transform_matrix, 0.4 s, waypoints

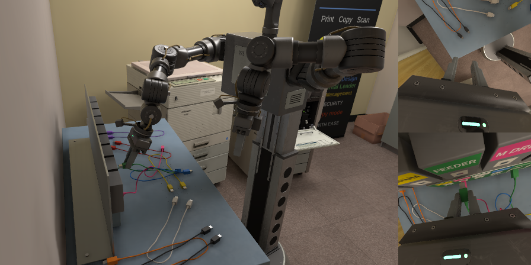R 680 -25 181, 40 -10 -91, -26 -97 0, 17. L 481 321 349, 5 -7 -100, -81 -58 0, 32. Base. Camera 1095 905 789, -56 -71 -43, -80 59 6
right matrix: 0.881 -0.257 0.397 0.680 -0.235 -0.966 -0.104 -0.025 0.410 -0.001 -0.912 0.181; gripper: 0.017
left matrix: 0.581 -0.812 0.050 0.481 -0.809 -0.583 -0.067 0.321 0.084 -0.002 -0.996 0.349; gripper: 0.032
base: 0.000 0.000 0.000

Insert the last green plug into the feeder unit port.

right matrix: 0.881 -0.248 0.402 0.705 -0.225 -0.969 -0.106 -0.032 0.416 0.003 -0.909 0.183; gripper: 0.000
left matrix: 0.581 -0.812 0.051 0.481 -0.809 -0.583 -0.067 0.321 0.084 -0.002 -0.996 0.349
base: 0.000 0.000 0.001
